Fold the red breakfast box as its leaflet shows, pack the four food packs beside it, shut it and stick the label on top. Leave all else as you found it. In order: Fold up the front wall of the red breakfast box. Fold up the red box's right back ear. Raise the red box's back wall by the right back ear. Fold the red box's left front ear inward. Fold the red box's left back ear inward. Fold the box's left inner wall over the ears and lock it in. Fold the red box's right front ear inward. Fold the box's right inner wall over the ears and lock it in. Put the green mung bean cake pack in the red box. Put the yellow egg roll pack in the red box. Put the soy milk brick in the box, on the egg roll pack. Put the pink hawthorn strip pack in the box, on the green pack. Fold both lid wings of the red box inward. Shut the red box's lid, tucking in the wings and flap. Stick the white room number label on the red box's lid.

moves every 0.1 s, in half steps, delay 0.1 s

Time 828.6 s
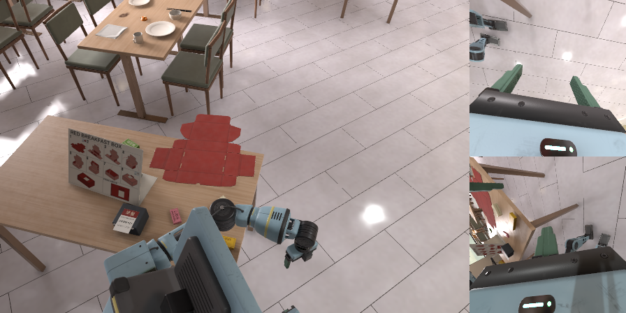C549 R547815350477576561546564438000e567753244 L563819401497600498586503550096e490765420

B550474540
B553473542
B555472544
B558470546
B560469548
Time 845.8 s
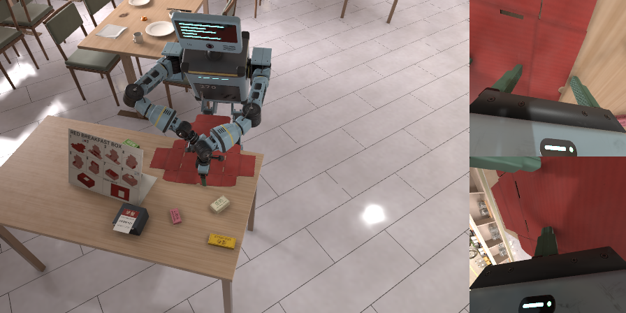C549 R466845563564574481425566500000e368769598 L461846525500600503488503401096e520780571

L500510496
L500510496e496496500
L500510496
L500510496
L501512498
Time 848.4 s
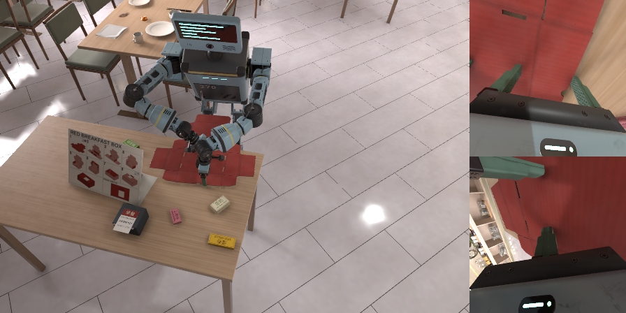C549 R466845563564574481425566500000e368769598 L461846527500600502488502401097e523779570

L502478505
L501476507
L501472510
L503470515
L504472523
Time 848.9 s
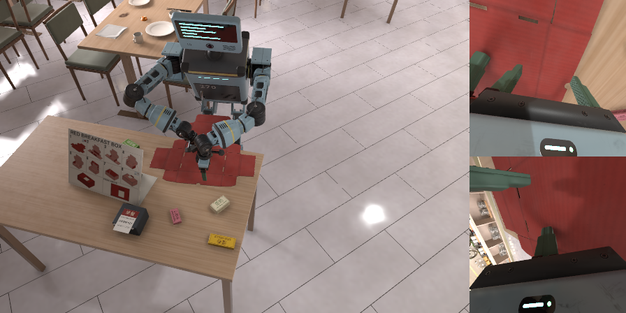C549 R466845563564574481425566500000e368769598 L462839531501600503488503401096e527775569

L505472528
L505476532
L503482536e520484497
L505488537503498502479e526486498
L504496530505500512500
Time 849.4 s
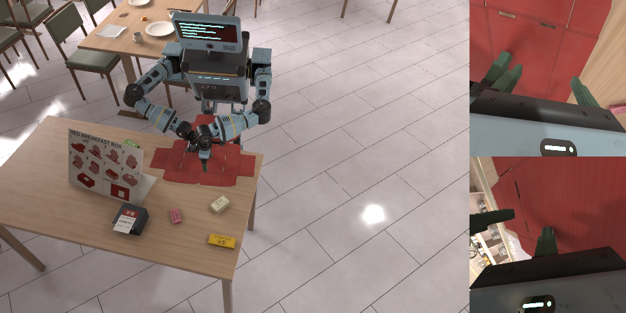C549 R466845563564574481425566500000e369769598 L463831541500600503489503401088e534771568

L504506521505500524467
L504510518505500528500
L504516518504500525478
L502524517504500523500
L503528515503500520489
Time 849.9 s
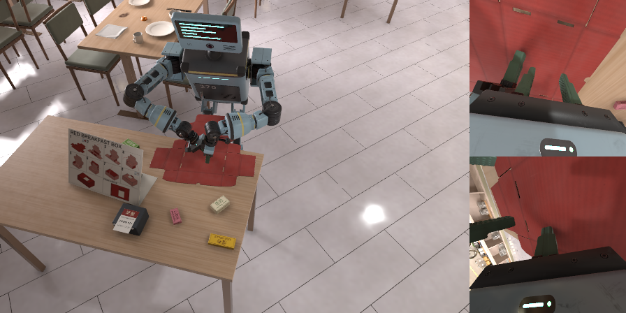C549 R466845563564574481424566500000e368769598 L464833547480598506488504401039e548778570

L505532512
L507534508503500504496
L505536507
L506536506
L503536502
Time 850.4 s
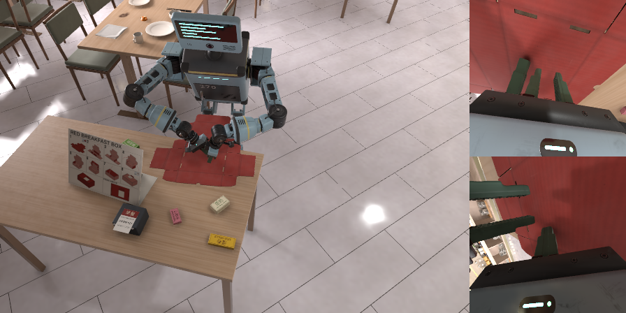C549 R466845563564574481425566500000e368769598 L465841551473596507488504401026e552784571

L502530501
L500518500e500500500
L501508498
hold
hold
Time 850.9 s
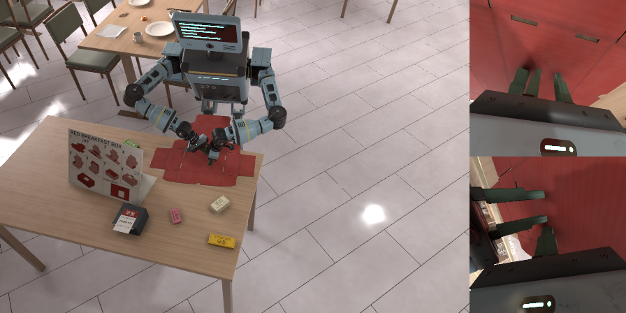C549 R466845563564574481425566500000e368769598 L465846551473596507488504401026e552785572

hold
hold
L501504494
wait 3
L499494486
L498484474498500499514
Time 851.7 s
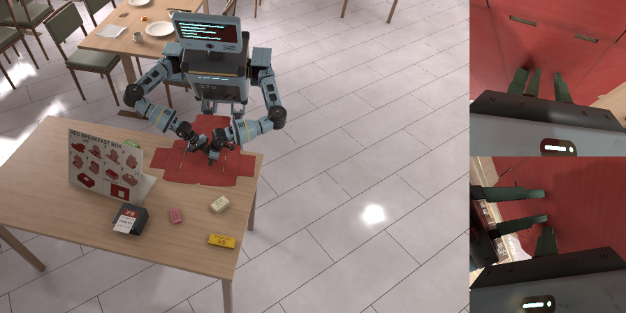C549 R466845563564574481425566500000e368769598 L465846551473596507488504401026e552785571

L497484464498500495500
L494490458500500488529
L493496455498500483500
L494500453497500480524
L493500450497500480500
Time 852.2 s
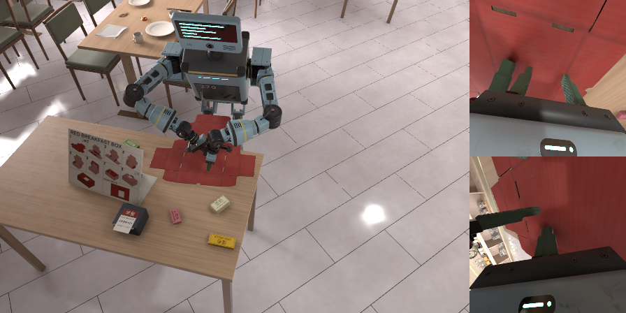C549 R466845563564574481425566500000e368769598 L463843540485599506488504401073e541781569

L493502450497500480521
L492510441496500482500
L493518430497500485504
L496524445499500490500
L499526470498500495500
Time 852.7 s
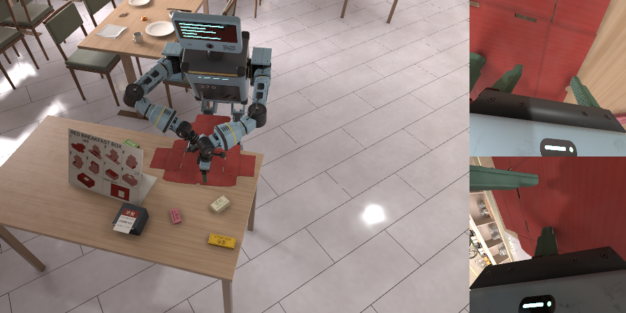C549 R466845563564574481425566500000e368769598 L461845526499600504489504401096e521780571

L501520487
L499510493
hold
hold
hold
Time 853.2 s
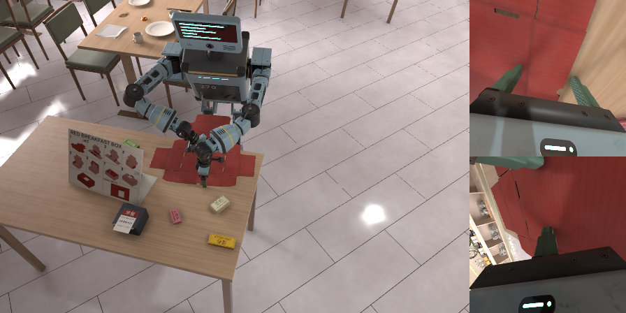C549 R466845563564574481425566500000e368769598 L461848524500600504489504401096e519781571

hold
L501504503
L502508513
L505510519
L505508516
L503506515
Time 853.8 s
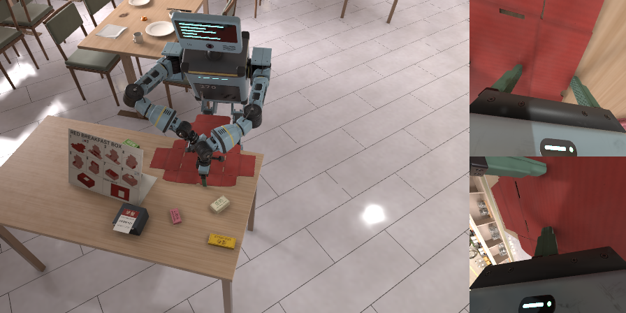C549 R466845563565574481425566500000e368769598 L461848526500600502489502401099e523781571

L502508513
hold
L502508508
hold
L503508511505500498506
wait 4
L503506511
L503502511
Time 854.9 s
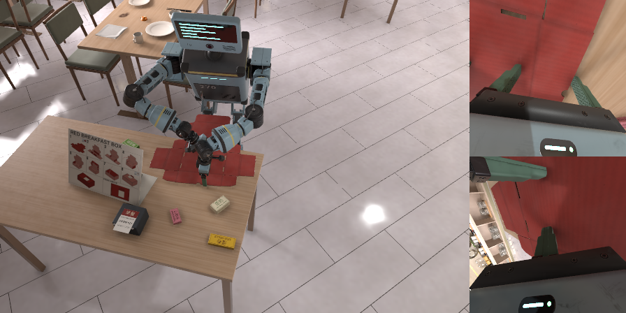C549 R466845563565574481425566500000e368769598 L461848527500600502489502401100e523781570

L503500511
L503496511
L503494511
L502492513
L502492513
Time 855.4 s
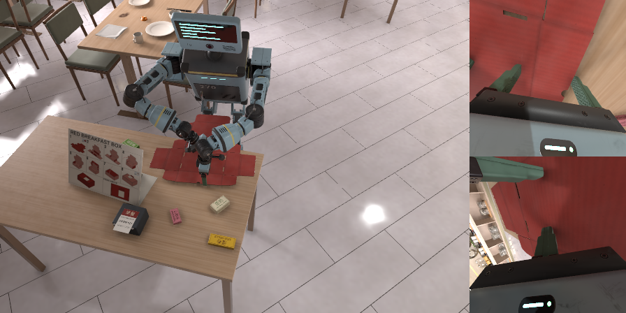C549 R466845563565574481425566500000e368769598 L462846527500600501489501401100e524780570

L502490513
L501486514
L503484515
L502480517
L502476522
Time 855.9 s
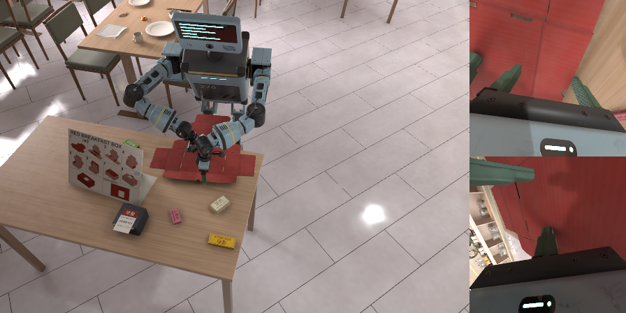C549 R466845563565574481425566500000e368769598 L462840529500600501489501401099e526778570

L503474527
L505474532
L504478539
L505482544e518488496
L505486549e522488498
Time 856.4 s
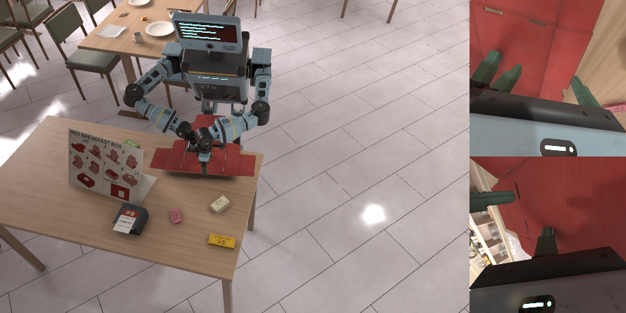C549 R466845563564574481425566500000e368769598 L463832535500600500489500401098e532774569

L505494549509502500490e523496499
L504504541510502510500
L504516534512502520465
L502524529510502526500
L503534527512502527464
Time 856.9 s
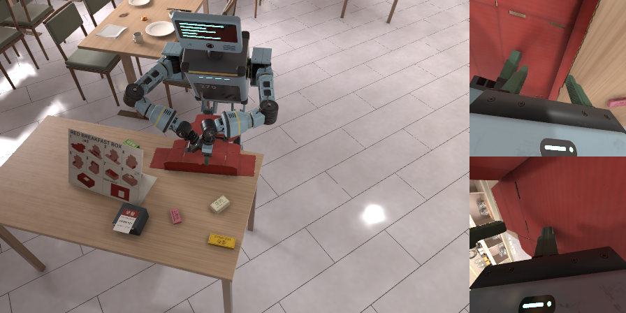C549 R466845563564574481424565500000e369769598 L464829545487599501489500401061e544775569

L501544523512502523500
L502550517511502517484
L501554510506500510500
L503554504503500504500
R499540502 L505550507504502500496
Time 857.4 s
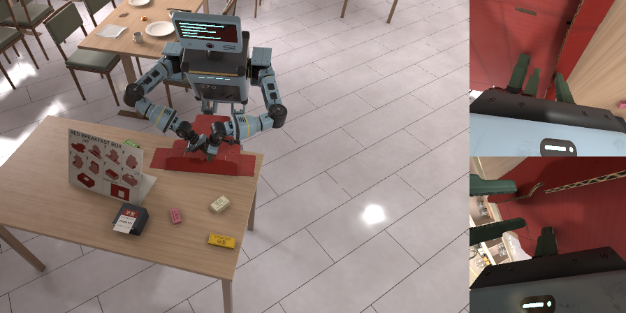C549 R466845563564574481424566500000e368769598 L464837550473596505488502401030e552783571

L507554508504500500495
L509562509e500524504
L509566509e498522503
R500542500 L508564507
L508560507
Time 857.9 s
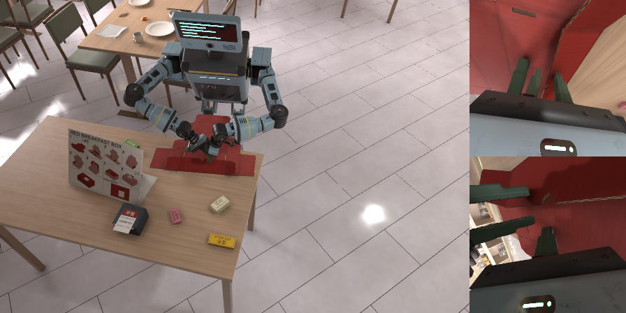C549 R466845563564574480425566499000e369769598 L465839550471596503488499401025e554784572

hold
hold
hold
hold
L506536497505500496500
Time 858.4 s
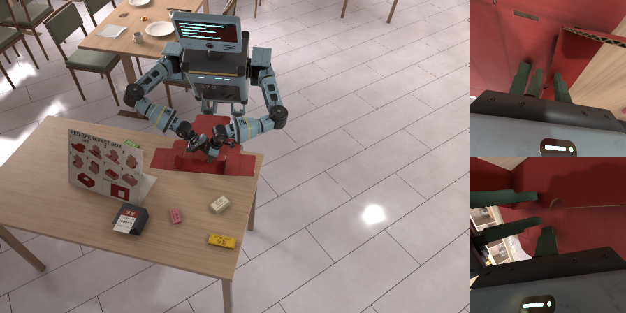C549 R466845563564574480425566499000e368769598 L465842552471596505488501401024e553785572

hold
hold
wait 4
L505514496505500496511
L500490491505500496532
L496464470
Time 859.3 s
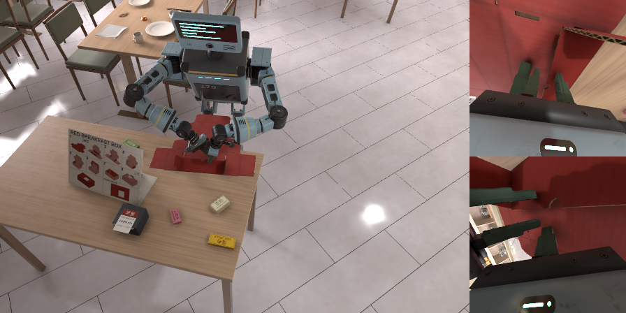C549 R466845563564574480425566500000e368769598 L465840551473596506487503401051e553785571

L491444449503500499525
L490446440
L495452443500502500507
L508450473497510498500
R499538502 L527448506494522494500e519460499
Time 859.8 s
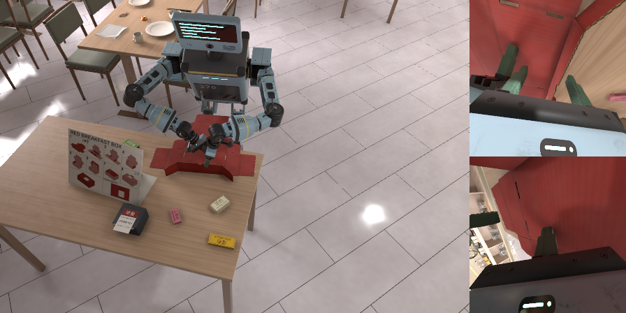C549 R466845563564574481425566500000e368769598 L465824540475597507482502402076e547777569

R497518501 L551468528488542489500
R496492500503500506510 L570490539483560486500
R488464500506500510508 L575502542481570485500
R478446499509500517524 L575504546481572485500
R463464500517498528500 L569510552484572487500
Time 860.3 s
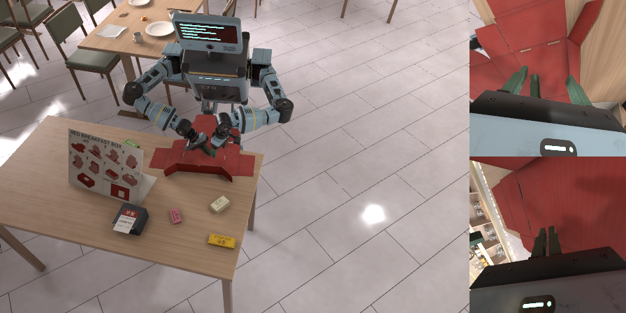C549 R463839563559579484420560503008e368762598 L482821550488599501434493425076e562772572

R451490502526496540537e524456490 L562518557488572489500e557496520
R444502501530496544500e534464484 L552530563490572492500e550502521
R442502502530498544528e539474483 L544540570495572497500e549512523
R442502502529498543500e542480482 L536548575499572497500
R443500503530498542521e547484481 L532554575501568498500
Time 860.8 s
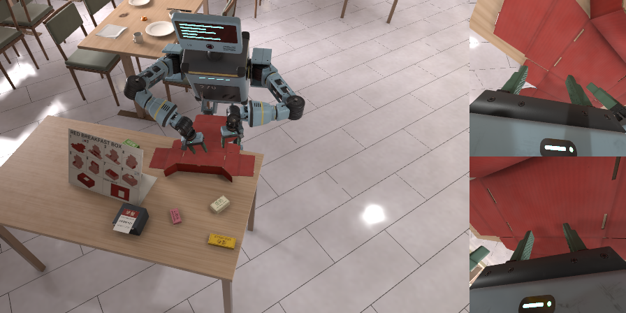C549 R449838563524597508403523511065e376754595 L495830568493600499401493485076e575773578

R448502503528498541500 L523560558500550500500
R456508501523498533500 L513566539502530501500
R472522501513498521500 L506558522
R487534502 L502546508500504500500
R497524501 L501526503
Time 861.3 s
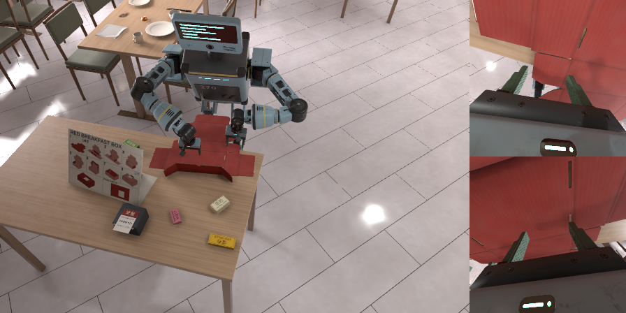C549 R439843564500597525401497511080e385755591 L499846578493600501401493512076e579782581

R500508500500500500500
hold
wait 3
L499500502
hold
L499500502
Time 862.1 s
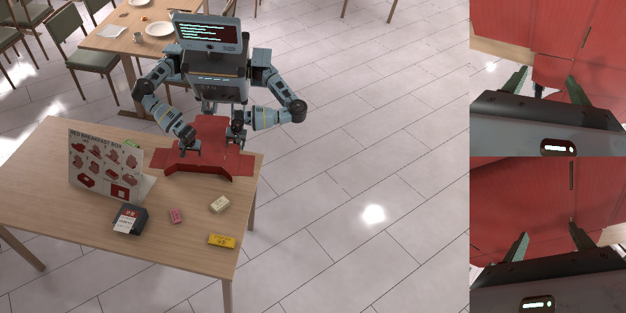C549 R439843564500597525401497511080e385756591 L499846578493600501401493512076e579782581

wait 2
R500504500
R500516500
R500528500
R500532500
R500532500
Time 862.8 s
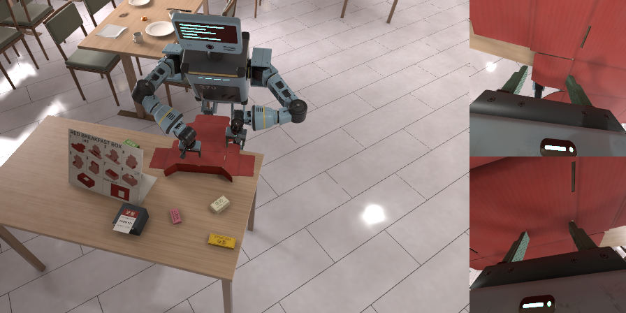C549 R439846564501597525401498511079e385758590 L499846578493600501401493512076e579782581

R500532500
hold
R497528501
hold
hold
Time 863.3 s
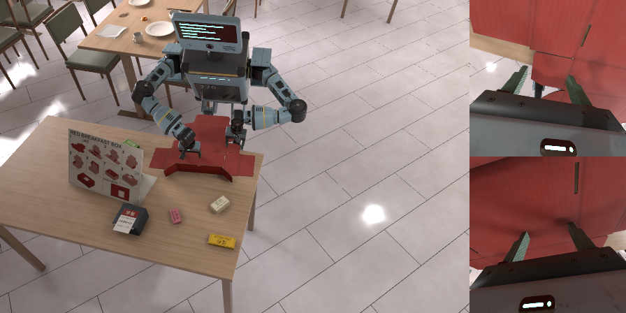C549 R439847564504597525401501511078e384759591 L499846579493600501401493512076e579782581

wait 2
L502502492501498498500
L506502490501496498500
L505500491
L501500494502498501500
hold
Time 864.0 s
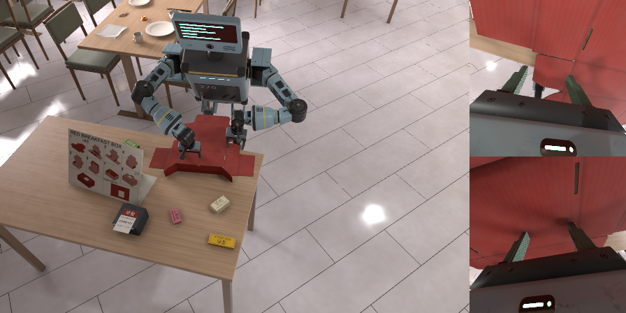C549 R439847564504597525401501511078e383759591 L499846577493600501401493510076e579782581

L501502498500500500500
L501502498
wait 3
L500502496
hold
L500502496
L500502496
hold
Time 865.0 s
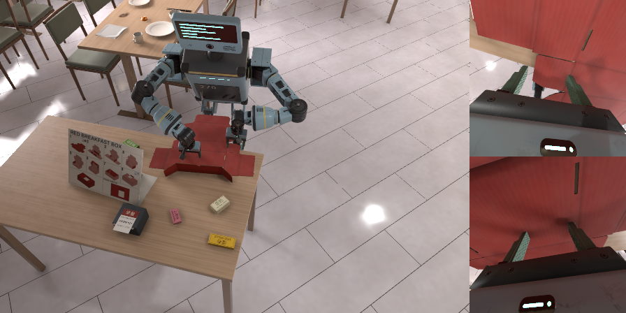C549 R439847564504597525401501510078e383759591 L500846577494600501401493510076e579782581

hold
L500504496
L500508496
L501510498
L501510498
L500512496
L500512496
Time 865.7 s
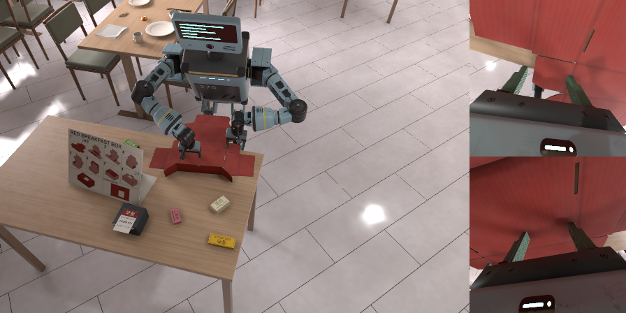C549 R439847564504597525401501510078e384759591 L500848577494600501401493510076e579783581

R499528502 L500502496
hold
hold
L501502498
hold
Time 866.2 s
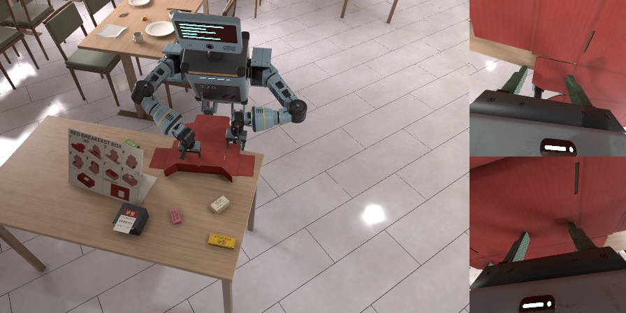C549 R439847564504597524401501511078e383759591 L500848577494600501401494510076e579783581

hold
L498502499
L489504499
L479506500502500501500
L482506499
R499530502 L492504498
hold
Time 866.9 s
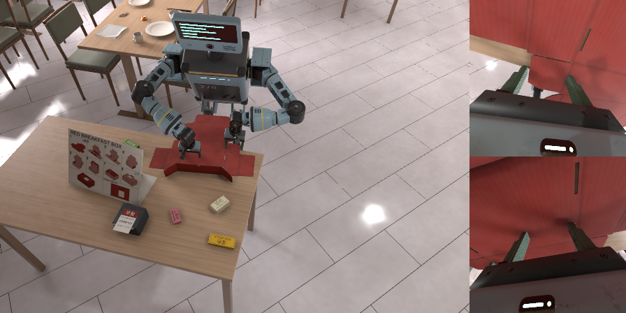C549 R439847564503597524401501511078e383759591 L497848577495600501401494509077e577784580

hold
L495504497
hold
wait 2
L495504497
hold
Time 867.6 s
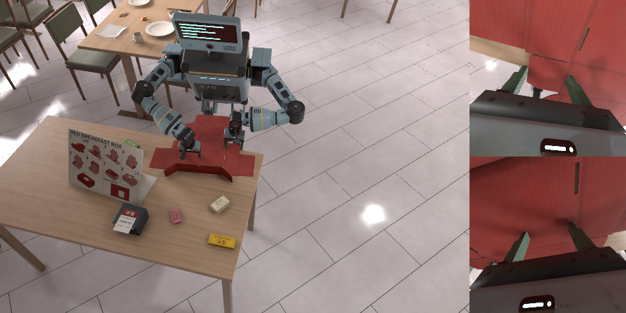C549 R439847564504597524401501511078e383759591 L497848578494600501401494509077e576784580

hold
L494504499
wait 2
L494502499
L494500499
L494496499
L492492498
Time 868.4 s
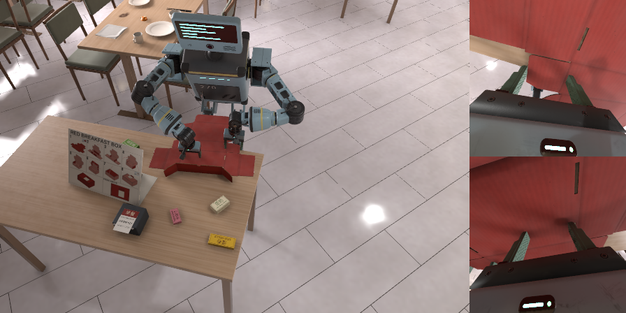C549 R439847564504597524401501511078e383759591 L497847578495600501401494510078e576784580

L492490498
L492490498
L492488498
L490484497
L489482499
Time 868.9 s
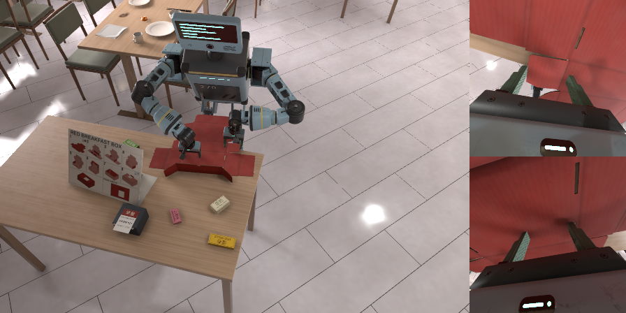C549 R439847564504597524401501511078e383759591 L496843578495600501401494510078e576782579

L488480498
L483478497
L480474498
L473472499
L468472500
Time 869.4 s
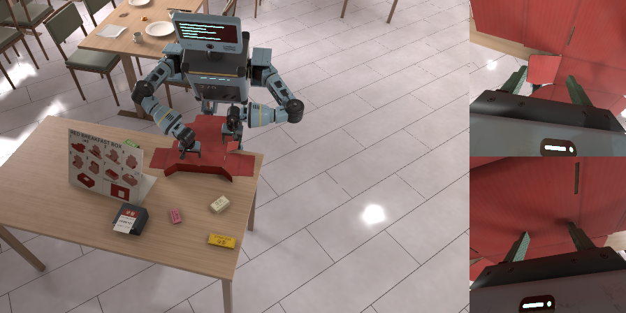C549 R439847564503597524401501511078e383759591 L493836578495600501401495510078e573779577

L463476500
L459478500
L453484502
L452490501501500507500
L452498501501500519500
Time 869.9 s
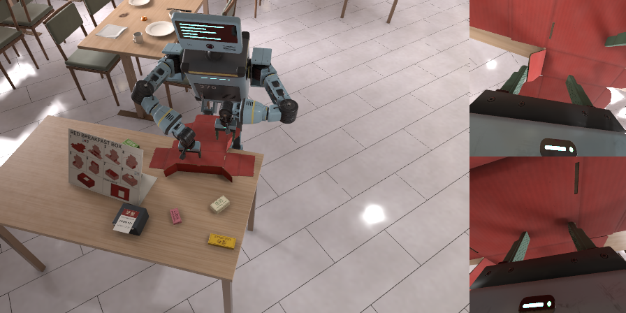C549 R439847564504597524401501511078e383759591 L482829579493600501401493510077e563776573

L453504499503500531500e510518506
L454514500504502534500
L457522499503502531500
L463532497504500530500
L470540497503500527500
